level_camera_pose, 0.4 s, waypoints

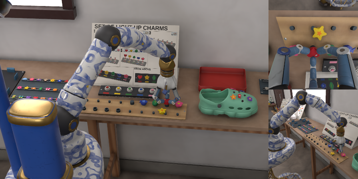R 92 1212 1607, -1 100 0, -78 -1 63, 22, tips 0 -19 133, 17 9 132, -17 9 132. Base. Camera 1236, -3 58 82, 100 4 0
R523803652499600500422499563022t500500500i500500500m500500500 B500500500

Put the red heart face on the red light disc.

R513793657499600500422499563007t500503498i495498497m505497497
